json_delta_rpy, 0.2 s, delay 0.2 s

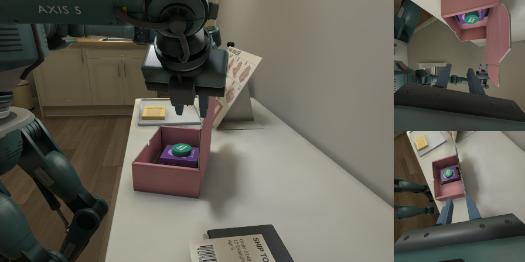R 594 -213 1039, -2 64 -77, 100 1 -2, 30. L 517 142 1038, -24 -88 -41, 91 -35 22, 38. Base. Camera 667 -641 1179, -13 91 -39, 99 16 3

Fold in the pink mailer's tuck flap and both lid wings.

{"right": {"position": {"x": 0.8, "y": 0.6, "z": -0.9}}, "left": {"position": {"x": 34.9, "y": -5.7, "z": 10.1}, "rotation": {"roll": -5.6, "pitch": 6.6, "yaw": 6.6}, "grip": 0.31}}
